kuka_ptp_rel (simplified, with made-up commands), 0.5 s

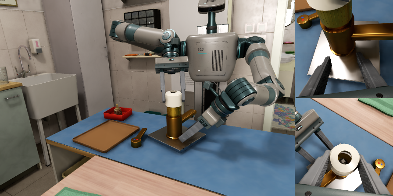R joints 113 32 -109 106 -107 60 66, 721 -103 171, 57 16 -80, 27 -96 0, 60. L joints 67 5 -40 52 -98 93 -69, 730 -54 32, -17 -67 -73, -97 25 0, 58. Torso joints 601. Base. Camera 1423 53 400, -90 -33 -30, -33 94 -6

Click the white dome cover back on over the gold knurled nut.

R: PTP_REL {A1 -2.91, A2 0.08, A3 -0.74, A4 0.82, A5 -4.09, A6 -0.94, A7 2.30}
R: GRIP(50.1)
